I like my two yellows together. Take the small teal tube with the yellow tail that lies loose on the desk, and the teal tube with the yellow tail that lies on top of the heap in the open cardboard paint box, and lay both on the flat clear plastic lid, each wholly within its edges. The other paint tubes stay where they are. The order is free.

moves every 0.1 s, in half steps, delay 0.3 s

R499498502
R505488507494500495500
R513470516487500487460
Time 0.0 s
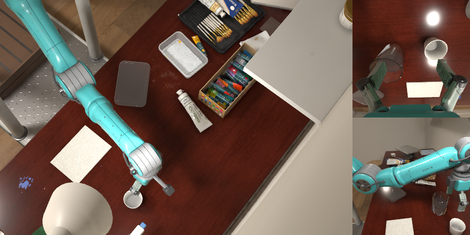C569 R484895348500600500437500422096

R527462534484500485460
R540460555485500483460
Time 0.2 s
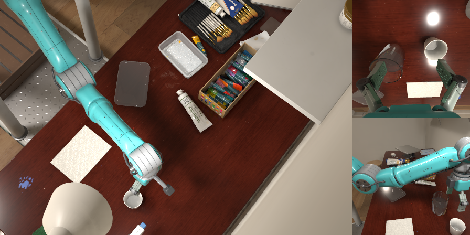C569 R484895348500600499437500422096

R551472574488500486500
R555486585493498489460
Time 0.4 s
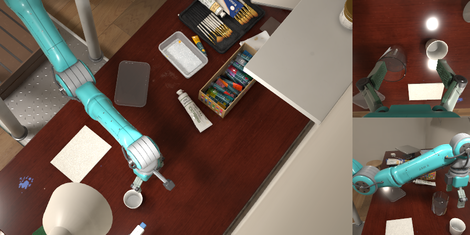C569 R487891350506600494437499422096

R555496588498498493460
R555500588499500494461
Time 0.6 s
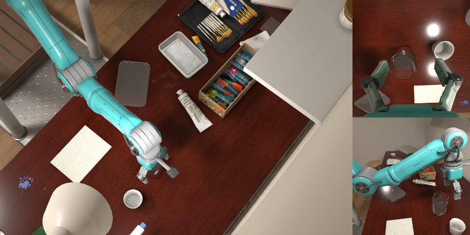C569 R492887357512599488437498422082

R557500589
R556500591500498497500
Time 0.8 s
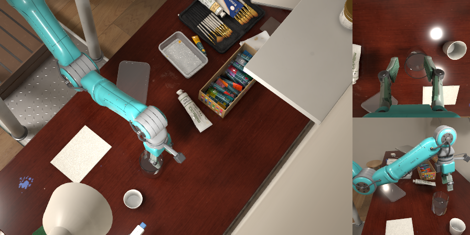C569 R498887367516598486438499422041

R554502589
R551506590501500498500
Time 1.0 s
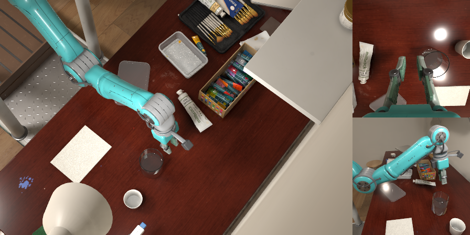C569 R505887376517597485437499422015

R551512590503500500500
R551516590503500503500
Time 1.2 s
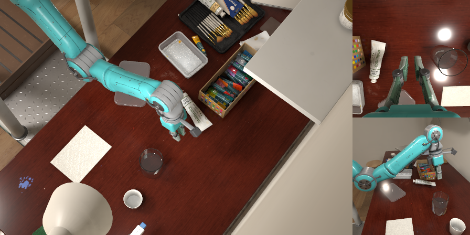C569 R511887386518597485438499422013

R551518590503500503500
R550520588
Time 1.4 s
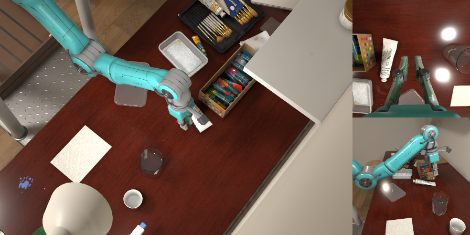C569 R517888396518597485438500422013

R546520586
R543520583502500501500
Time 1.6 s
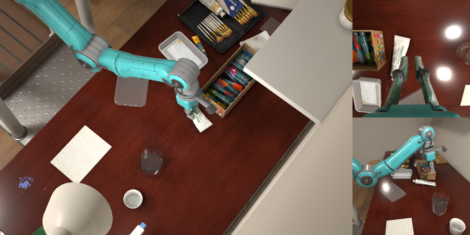C569 R523891406517598486438500422013

R537516568
R525512548
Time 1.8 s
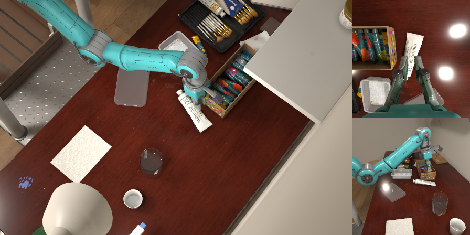C569 R528893416517598487438500422013

R512506527
R504500511
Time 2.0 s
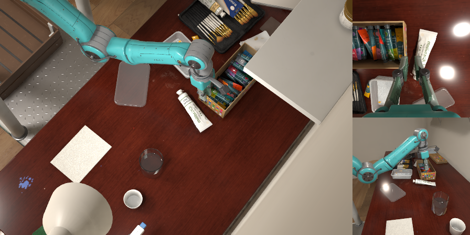C569 R533896425516598487438500422013

hold
hold
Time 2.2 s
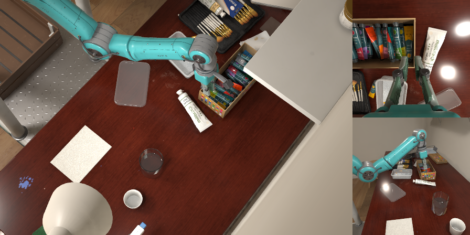C569 R536897429516598487438500422013

hold
hold
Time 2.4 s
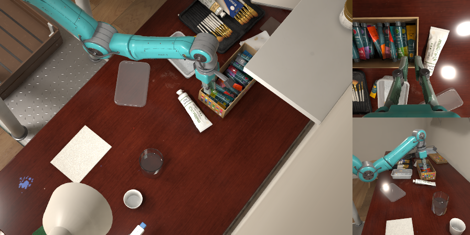C569 R536897430516598487438500422013

hold
R496496499
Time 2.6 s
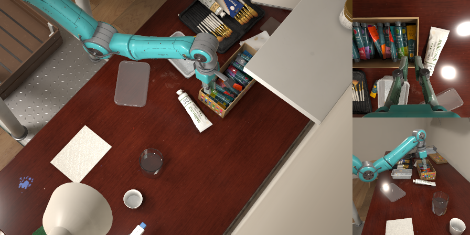C569 R536897430516598487438500422013

R496494499
hold
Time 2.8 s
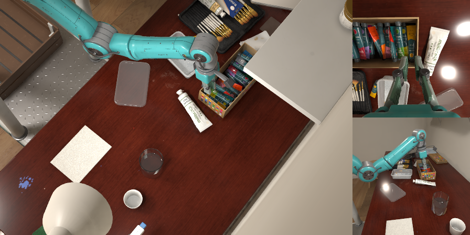C569 R536897430516598487438500422013

R497496500
hold
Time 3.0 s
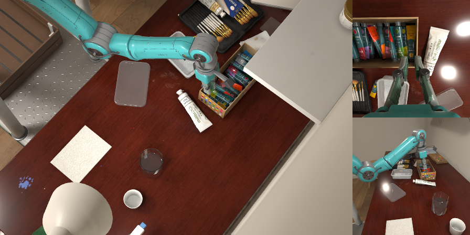C569 R536897430516598487438500422013

R500498500
R510504498
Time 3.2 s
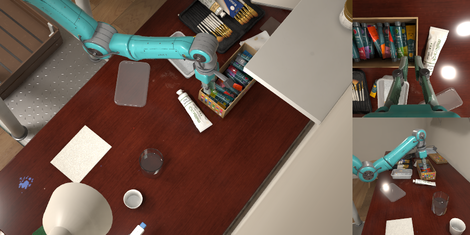C569 R536897430516598487438500422013

R522510492498502499500
R533516488498504499500
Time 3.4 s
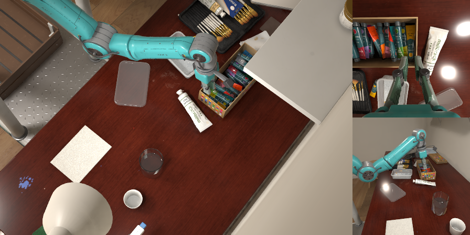C569 R536897429516598487438500422013

R537522486500504500500
R527530488
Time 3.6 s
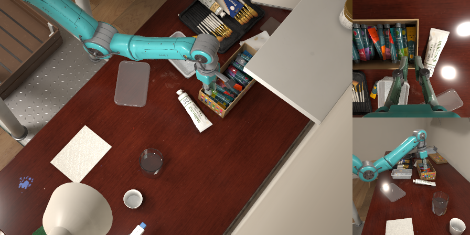C569 R538898429516598487437500422013

R511536493
R501532496
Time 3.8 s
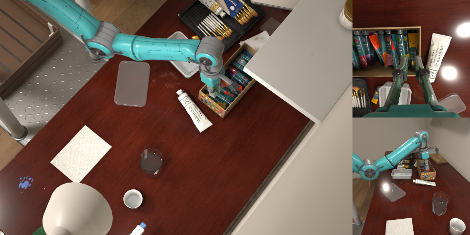C569 R542900427516598487436500423013

R497526497
R497516500
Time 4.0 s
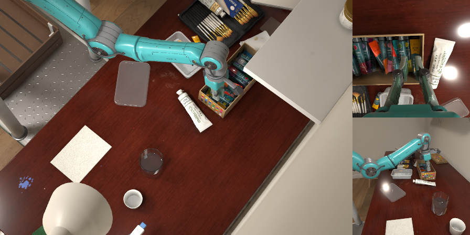C569 R545904426515598487436500423013

R497510500
R499504502501502498500
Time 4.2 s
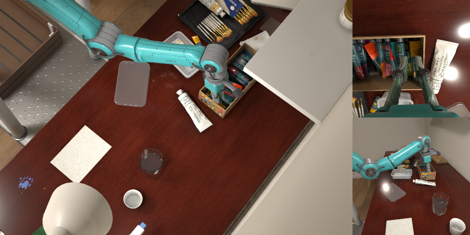C569 R545908426515598487436500423013

hold
R502498504503498497500
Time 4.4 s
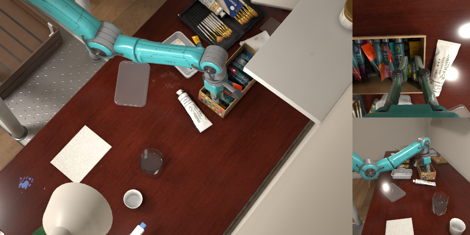C569 R545910426516598487436500423013

R504498508505498494500
R504498508507498495500
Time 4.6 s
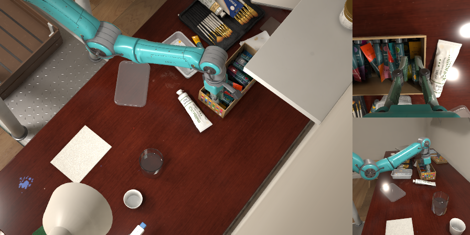C569 R545910426516598487435501424013

R504498508507498495500
R503494505
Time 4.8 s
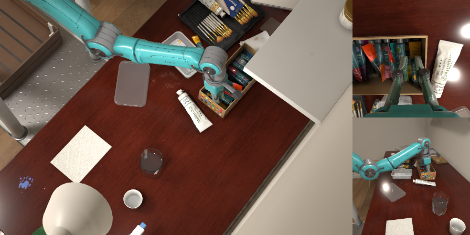C569 R545910426517598488436502423013

R497492503500500500508
R495488506495502503500
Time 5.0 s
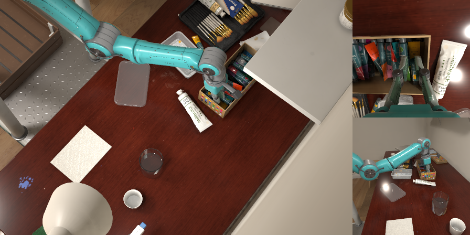C569 R546910427519598491436505423013

R488486511492502507500
R475488516487504510500
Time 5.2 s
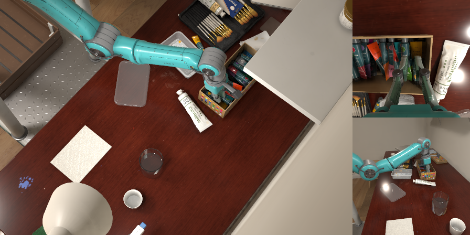C569 R546910428520598492437507423013

R462494518484504513500
R464500520487504513500
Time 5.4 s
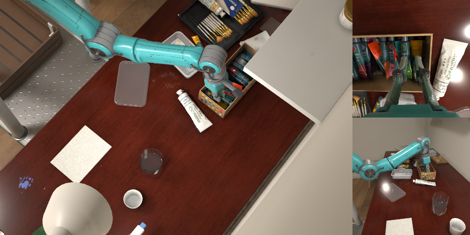C569 R546909429518598489436504423013

R472504513491504508500
R482508506493502505500
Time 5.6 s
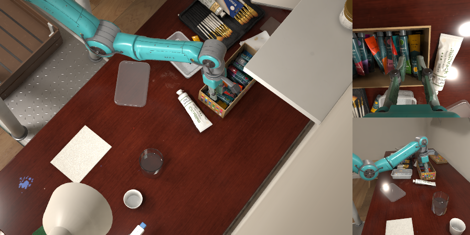C569 R542908430514598484435497424021

R492510504
R496512502499500502500
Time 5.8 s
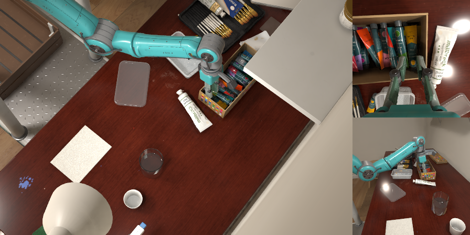C569 R539909432510597480434491425021

R497510500
R498508499
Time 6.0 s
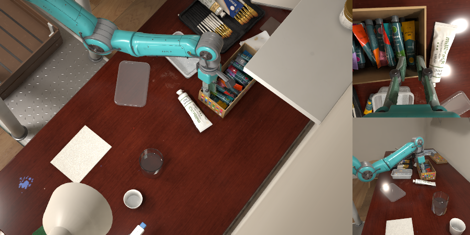C569 R537910433508597478434489426021

R498506499
hold
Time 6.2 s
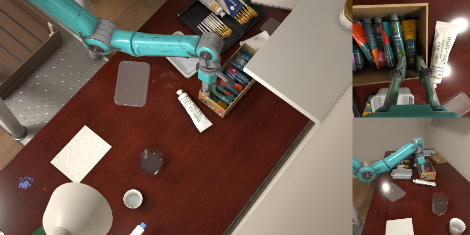C569 R537911433508597477434488426021

hold
R497498500500500500491
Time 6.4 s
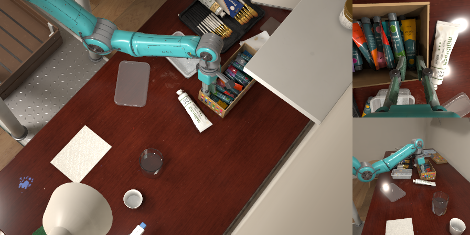C569 R537912433508597477434488426021

hold
hold
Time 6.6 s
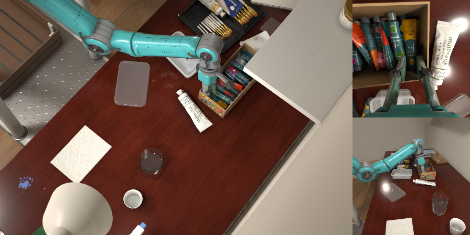C569 R537913433508597477434488426021

hold
hold
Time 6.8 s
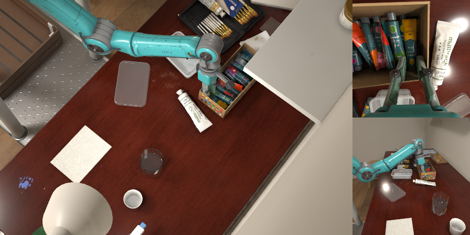C569 R537913433508597477434488426021

hold
R499496502500500500490
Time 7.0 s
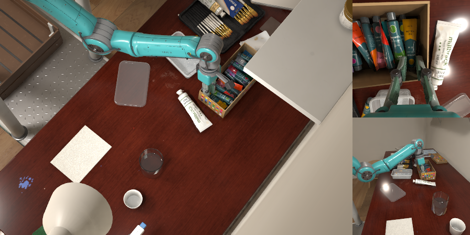C569 R537913433508597477434488426018

R499486502
R499476502
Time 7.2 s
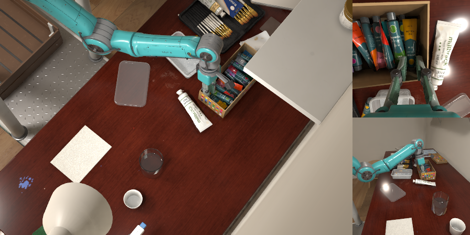C569 R537913433508597477434488426018

R500464500
R500454500
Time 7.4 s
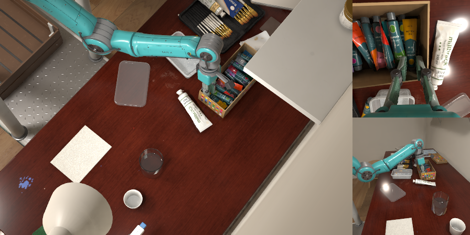C569 R537913433507597477434488426018

R499444502
R499442502
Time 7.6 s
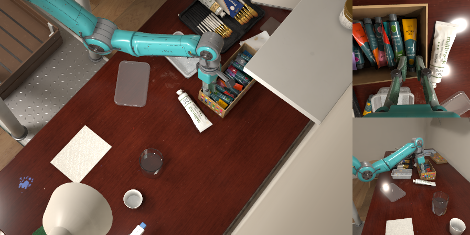C569 R537910433508597477434488426018

R499452502
R499466502
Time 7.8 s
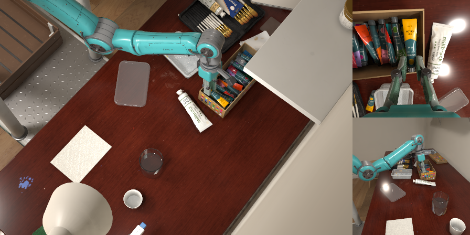C569 R537904433508597477434488426018

R499480502
hold
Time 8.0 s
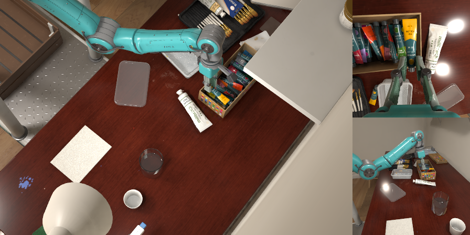C569 R538898433508597477434488426018

hold
hold
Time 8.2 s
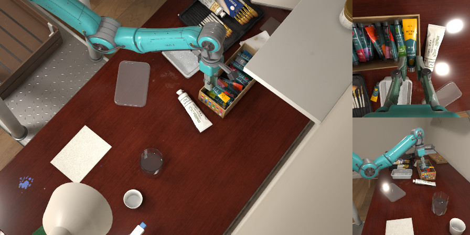C569 R538895433508597477434488426018

hold
hold
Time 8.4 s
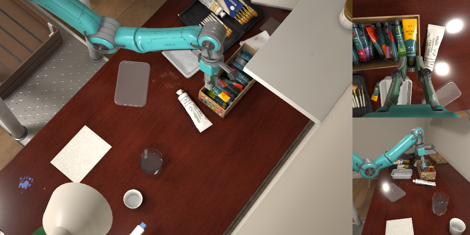C569 R538895433507597477434488426018

hold
hold
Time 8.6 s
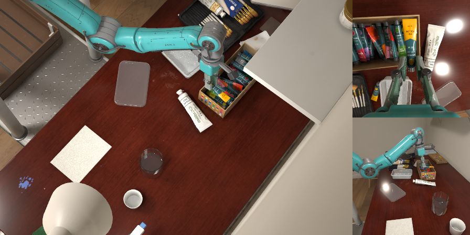C569 R538895433507597477434488426018

R479496507500506497500
R459496513502514494500
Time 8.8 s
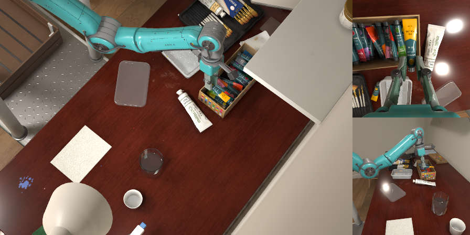C569 R538895433507597477434488426017

R443498516501520486500
R433498516499524479500
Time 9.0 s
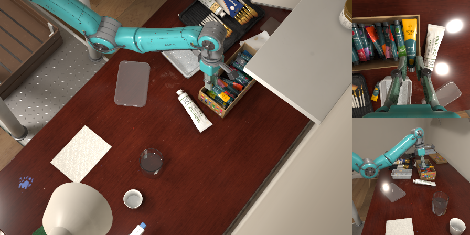C569 R537895433508597477433488426017

R429498518499526479500
R429498518501526480500
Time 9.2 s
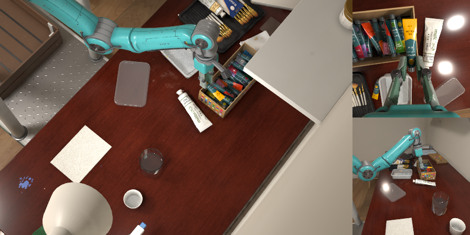C569 R532895435510597477428491431018

R429498518501526483500
R429498518503526484500
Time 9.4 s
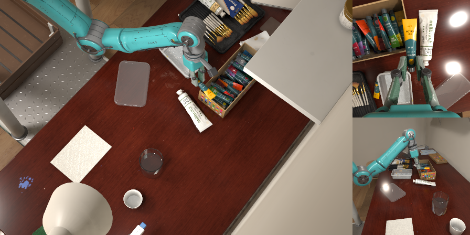C569 R524895437516596476422498438018

R431498519504526485500
R431500519506524487500
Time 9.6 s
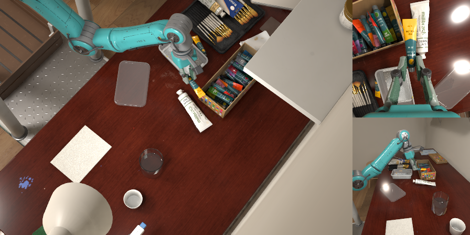C569 R517895439521594474416504446018

R431502519504524488500
R429504518504526488500
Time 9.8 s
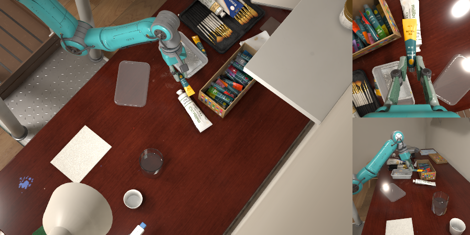C569 R509895441524593473411510455018

R428508519506526489500
R428514519508524491500
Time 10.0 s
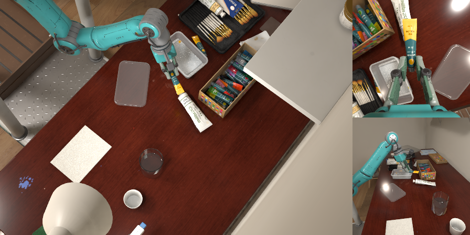C569 R501895443527592473408516463018

R425520520508524493500
R423526520508524496500
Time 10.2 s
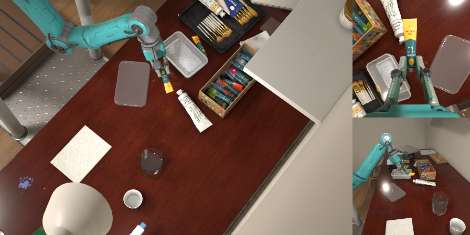C569 R493896445528592471406521473018

R424530521508524499500
R425532520510524500500
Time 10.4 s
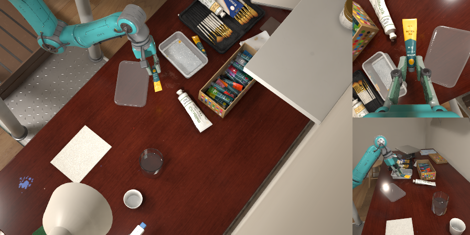C569 R486898447529591472405525482018

R434534519510522503500
R445536515509518508500
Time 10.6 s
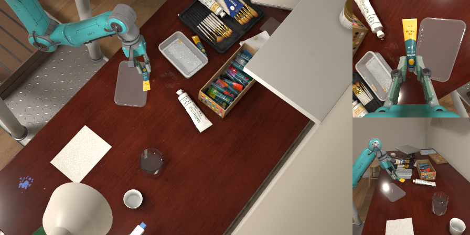C569 R477902450528592472404526492018

R461542510505510509500
R474544507504502511500
